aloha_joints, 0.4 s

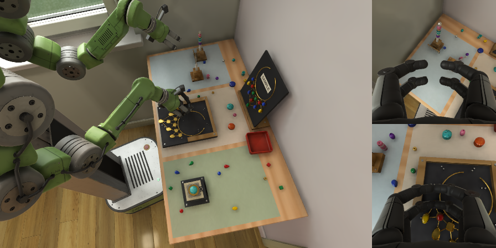R joints -39 -48 76 57 131 72 -54, 449 -36 36, 59 -7 -80, -13 -99 0, 0, tips 18 -7 131, 18 7 131, -18 7 131, -18 -7 131. L joints -9 -34 58 99 128 112 -103, 496 205 201, 54 20 -82, 34 -94 0, 22, tips 18 19 130, 18 -19 131, -18 -19 131, -18 19 131. Torso joints 761. Base. Camera 314 -494 804, 11 44 -89, 91 -40 -8
[-0.151, -0.596, 1.020, 1.727, 2.227, 1.947, -1.790, 0.17, 0.018, 0.019, 0.130, 0.018, -0.019, 0.131, -0.018, -0.019, 0.131, -0.018, 0.019, 0.131, -0.686, -0.841, 1.321, 0.998, 2.279, 1.256, -0.944, 0.00, 0.018, -0.007, 0.131, 0.018, 0.007, 0.131, -0.018, 0.007, 0.131, -0.018, -0.007, 0.131, 0.761, 0.000, 0.000, 0.000]

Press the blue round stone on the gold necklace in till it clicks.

[-0.151, -0.593, 1.020, 1.724, 2.228, 1.947, -1.791, 0.17, 0.018, 0.019, 0.130, 0.018, -0.019, 0.131, -0.018, -0.020, 0.131, -0.018, 0.019, 0.131, -0.684, -0.818, 1.288, 0.979, 2.282, 1.228, -0.921, 0.00, 0.018, -0.005, 0.129, 0.018, 0.003, 0.129, -0.018, 0.002, 0.128, -0.018, -0.002, 0.128, 0.761, 0.000, 0.000, 0.001]
